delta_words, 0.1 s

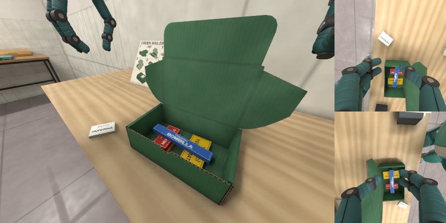R 172 -1 132, 0 100 0, -57 0 -82, 39, tips 0 -28 146, 12 27 147, -12 28 147. L -167 10 297, -1 100 -1, 56 1 83, 38, tips 0 28 145, 12 -27 146, -12 -27 147. Base. Head 0 33. Camera 275, 0 55 84, 100 0 0

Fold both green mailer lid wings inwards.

R right 0 open 1t500500500i500500500m500500500 L right 0t500500500i500500500m500500500 B498507488
